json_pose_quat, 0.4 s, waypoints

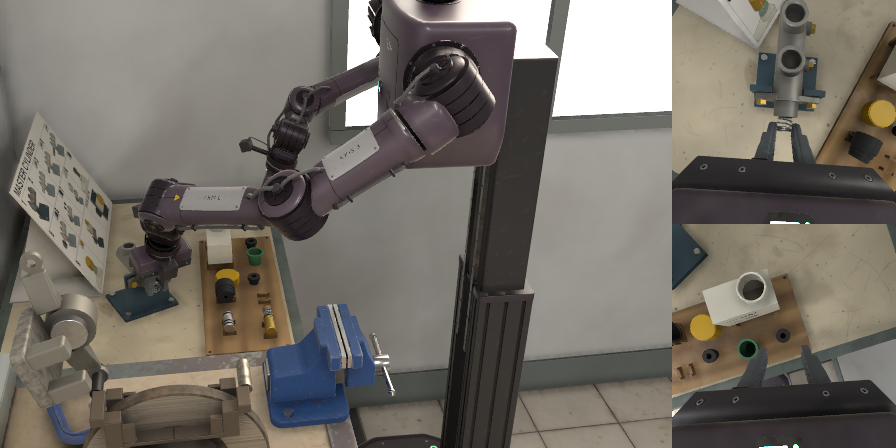R 346 -326 904, 32 -6 -94, -19 -98 -1, 45. L 574 -61 889, 17 -33 -93, -89 -46 0, 20. Base. Camera 422 1439 1880, -12 -86 -49, -99 13 2
{"right": {"position": [0.346, -0.326, 0.904], "rotation": [0.013, 0.981, -0.094, 0.167], "gripper": 0.045}, "left": {"position": [0.574, -0.061, 0.889], "rotation": [0.099, 0.839, -0.510, 0.162], "gripper": 0.020}, "base": [0.000, 0.000, 0.000]}

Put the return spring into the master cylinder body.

{"right": {"position": [0.347, -0.326, 0.904]}, "left": {"position": [0.577, -0.066, 0.889], "rotation": [0.098, 0.839, -0.510, 0.163], "gripper": 0.038}}
